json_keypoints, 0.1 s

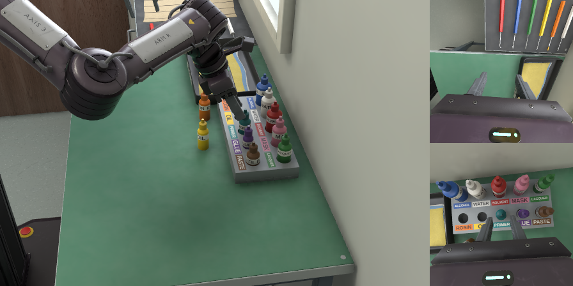R 566 -111 897, 42 0 -91, 0 -100 1, 36. L 373 332 950, 21 -1 -98, 98 0 21, 60. Base. Camera 383 -1126 1610, 10 78 -62, 99 -13 -1
{"right": {"points": [514.9, -110.1, 1005.5, 565.9, -82.8, 896.7, 565.9, -138.5, 897.0]}, "left": {"points": [347.9, 333.0, 1067.6, 411.7, 332.4, 958.4, 333.4, 332.0, 942.0]}, "base": [0.0, 0.0, 0.000]}

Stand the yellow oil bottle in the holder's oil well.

{"right": {"points": [506.9, -111.0, 1009.6, 557.8, -79.7, 900.8, 557.9, -143.4, 901.1]}, "left": {"points": [348.1, 332.9, 1067.6, 411.9, 332.3, 958.4, 333.6, 332.0, 941.9]}, "base": [-0.1, -0.1, 0.000]}
